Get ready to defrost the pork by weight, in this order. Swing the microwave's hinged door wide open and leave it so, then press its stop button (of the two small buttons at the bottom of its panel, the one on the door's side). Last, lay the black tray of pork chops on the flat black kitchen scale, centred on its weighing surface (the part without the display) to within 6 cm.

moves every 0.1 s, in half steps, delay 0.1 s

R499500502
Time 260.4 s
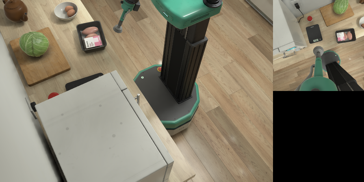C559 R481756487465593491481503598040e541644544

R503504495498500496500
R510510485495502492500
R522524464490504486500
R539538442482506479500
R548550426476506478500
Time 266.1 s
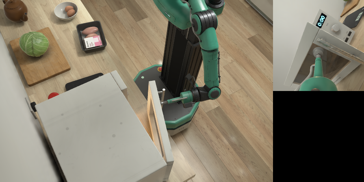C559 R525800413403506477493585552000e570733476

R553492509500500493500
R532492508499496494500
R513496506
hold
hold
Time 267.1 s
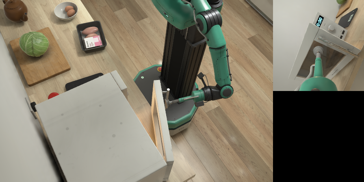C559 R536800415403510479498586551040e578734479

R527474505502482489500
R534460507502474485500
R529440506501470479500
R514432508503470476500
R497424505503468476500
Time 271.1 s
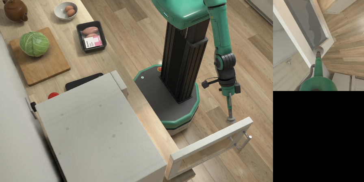C559 R603792388521579443503558581040e568685485

hold
R499500502498500499500
hold
hold
hold
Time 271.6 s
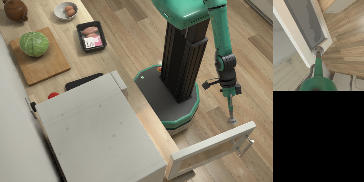C559 R604792387521579442504559581040e568686485

R497498501
R491498506
R478502517497500498500
R459508531491502499500
R434514549487504499500
R415518560483506501500
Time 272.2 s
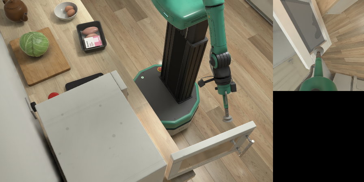C559 R599793391521576439505562578040e566684486

R404522563482510503500
R400526558483514508500
R397528551487520513500
R398530547491526518500
R399532548493530522500
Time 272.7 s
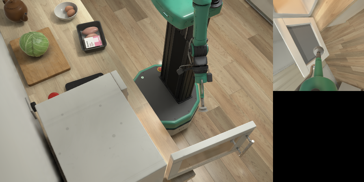C559 R574800406508568427509572568040e560681489

R404534548499532525500
R407538551503532525500
R411536548506532525500
R414538548507534523500
R415540549509534524500
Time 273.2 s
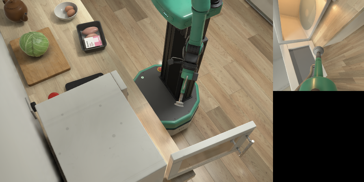C559 R549809418473567430512574566040e561686486

R415542553511532524500
R413542557511532524500
R410546554511532524500
R408550553511530524500
R408550546509528520500
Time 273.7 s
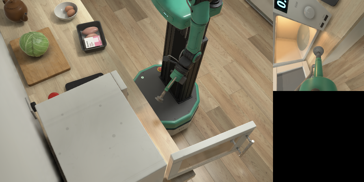C559 R525823433440563451517570570040e562701480

R404552537507524519500
R401556526504516517500
R404558506500508514500
R411558484498502511500
R425552470496498507500
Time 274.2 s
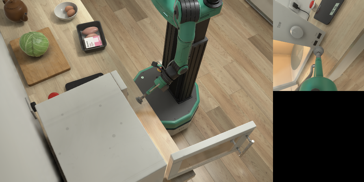C559 R503836438426556462517570570040e553716475

R441542470495496504500
R454532476
R465524481
R472518485498500499500
R475514487
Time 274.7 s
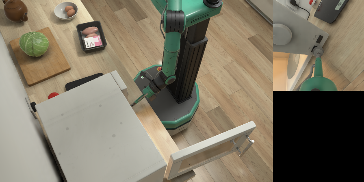C559 R489846431425553460514571569040e541731474

R478508491
R485502493
R490498496498500499500
hold
hold
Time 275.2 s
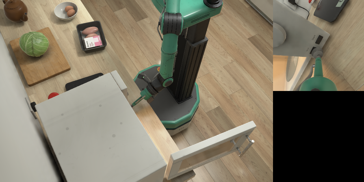C559 R487848429425553459514572568040e538734474

R506488506501502498500
R518476516504504498500
R535456538509508494500
R543442560515516491500
R539436581520522487500
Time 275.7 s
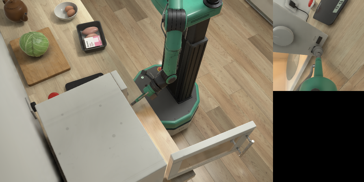C559 R492842434425556465518569570040e542728474

R525440596523528486500
R501444604526530485500
R483452607526530485500
R467458606521528485500
R456464605519526484500
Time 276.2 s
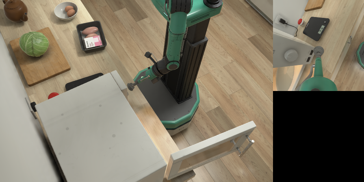C559 R493829459428569495543550575040e543705475

R449468605517520487500
R447472601514514490500
R445474603510508492500
R445478600507504493500
R444480604504500493500
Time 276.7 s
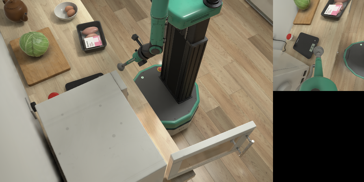C559 R480821485436576512557536574040e527691483

R445484603500496493500
R447488601498496492500
R448492602497498489500
R448496602496498488500
R447500604494498487500
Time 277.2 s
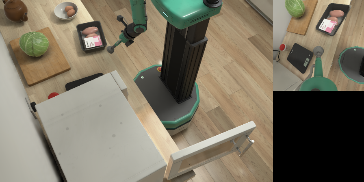C559 R465818511443582510558531575040e505684500

R447502601492498486500
R447506601491498485500
R445510600491500485500
R445516600493500484500
R445522595496500481500
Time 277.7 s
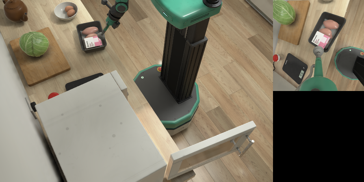C559 R451820537455589503561529574040e487680533

R447526589498500480500
R458524568502500482500
R474518542501500487500
R487510520
hold
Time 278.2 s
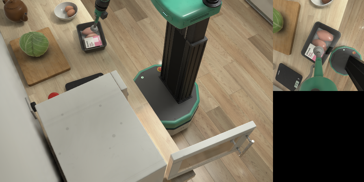C559 R440826555468595502565520573040e481683552

hold
R501498498
R500500500
R494512501
R489526503
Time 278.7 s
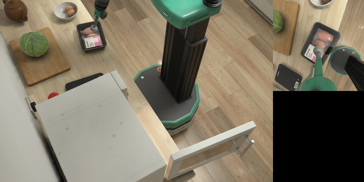C559 R440826555468595502565520573040e480684553

R481544504
R477554507
R481550504
R486538503
R490528501
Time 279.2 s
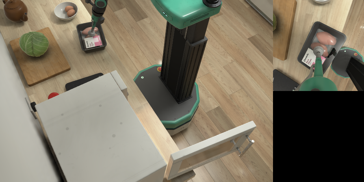C559 R435838556469595502565520573040e475695554

R493524500
R496522500
R499520502
R501514503
Re489504498
